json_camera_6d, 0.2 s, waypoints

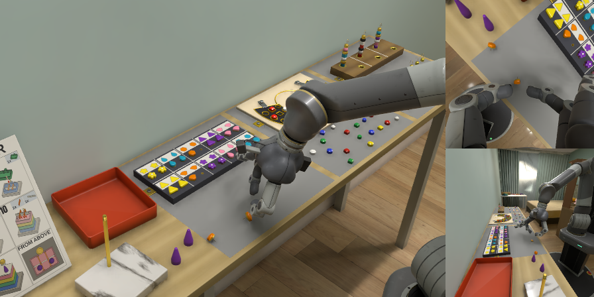R 68 113 1338, -38 70 60, -3 -66 75, 24, tips 0 -25 158, 30 122 159, 0 23 160, -30 123 159. Base. Camera 939, 5 -80 -59
{"arm": {"position": [0.068, 0.113, 1.338], "rotation": [-0.923, -0.265, -0.278, -0.034, -0.664, 0.747], "gripper": 0.024, "thumb": [0.000, -0.025, 0.158], "index": [0.030, 0.122, 0.159], "middle": [0.000, 0.023, 0.160], "ring": [-0.030, 0.123, 0.159]}, "base": [0.000, 0.000, 0.000]}

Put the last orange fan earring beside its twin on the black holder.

{"arm": {"position": [0.068, 0.129, 1.348], "rotation": [-0.918, -0.264, -0.294, -0.051, -0.659, 0.751], "gripper": 0.024, "thumb": [0.000, -0.025, 0.158], "index": [0.030, 0.126, 0.155], "middle": [0.000, 0.022, 0.161], "ring": [-0.030, 0.125, 0.157]}, "base": [0.000, 0.000, 0.000]}
